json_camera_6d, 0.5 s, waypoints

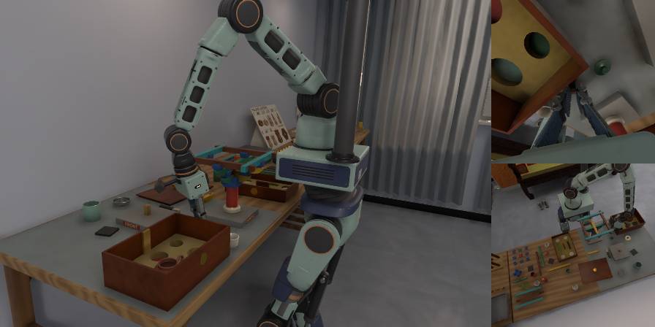R -124 187 1002, 19 90 39, -57 -22 79, 12. Base. Camera 1273, 3 -97 -25
{"arm": {"position": [-0.124, 0.187, 1.002], "rotation": [-0.800, 0.375, -0.468, -0.568, -0.224, 0.792], "gripper": 0.012}, "base": [0.000, 0.000, 0.000]}

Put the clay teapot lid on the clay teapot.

{"arm": {"position": [-0.120, 0.109, 0.965], "rotation": [-0.818, 0.363, -0.447, -0.543, -0.227, 0.808], "gripper": 0.000}, "base": [0.000, 0.000, 0.000]}
